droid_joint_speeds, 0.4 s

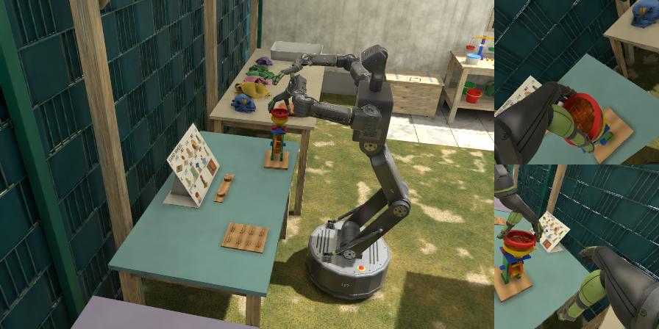R joints 122 72 -120 86 -35 47 140, 535 -336 365, 14 41 -90, 77 53 36, 96, tips 15 -18 120, 21 111 121, 4 112 122, -12 112 118, -28 109 98. L joints 98 6 -88 88 63 -83 76, 515 -88 306, -2 0 -100, -99 14 2, 96, tips 15 14 122, 21 -102 126, 4 -101 126, -12 -97 122, -28 -98 105. Torso joints 466. Base. Camera 208 2113 1282, 19 -83 -52, -97 -23 2

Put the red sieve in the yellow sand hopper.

[0.00, 0.00, 0.00, 0.00, 0.00, 0.00, 0.00, 0.00, 0.000, 0.000, 0.000, 0.000, 0.000, 0.000, 0.000, 0.000, 0.000, 0.000, 0.000, 0.000, 0.000, 0.000, 0.000, -0.01, 0.01, 0.00, 0.01, -0.01, 0.00, 0.01, 0.11, 0.000, 0.000, 0.000, 0.000, 0.000, 0.000, 0.000, 0.000, 0.000, 0.000, 0.000, 0.000, 0.000, 0.000, 0.000, 0.000, 0.000, 0.000, 0.000]
